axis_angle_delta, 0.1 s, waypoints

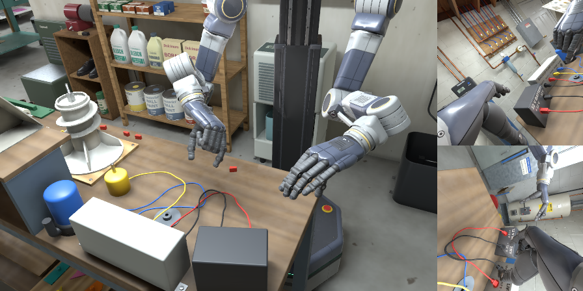R 494 -197 163, 55 -15 -82, 27 96 1, 36, tips 15 11 125, 15 82 125, 6 43 74, -10 40 66, -22 40 60. L 593 44 181, 39 -40 -83, -57 60 -56, 96, tips 15 12 123, 21 -104 125, 4 -106 125, -12 -107 121, -28 -104 102. Base. Camera 1137 28 675, -79 -23 -57, -23 97 -7

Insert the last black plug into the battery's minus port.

done
